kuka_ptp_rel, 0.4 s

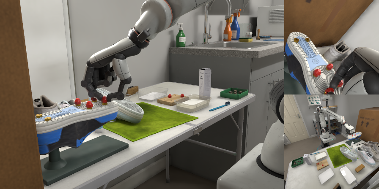R joints -28 -13 126 -4 27 -11, 500 268 859, 10 6 -99, 86 50 12, 2, tips 24 49 155, 26 81 157, 9 64 92, -14 60 82, -31 59 74. Torso joints 282. Base. Camera -112 767 1072, 66 -71 -24, -74 -67 -3

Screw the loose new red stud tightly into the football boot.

PTP_REL {A1 -6.11, A2 0.11, A3 -0.08, A4 -30.02, A5 5.66, A6 38.49}
GRIP(0.0)
SET_index({index_x -0.2, index_y -2.0, index_z -0.9})
SET_middle({middle_x 0.0, middle_y -0.2, middle_z -2.0})
SET_ring({ring_x -0.9, ring_y 0.7, ring_z -1.7})
SET_little({little_x -0.3, little_y 0.2, little_z -1.3})
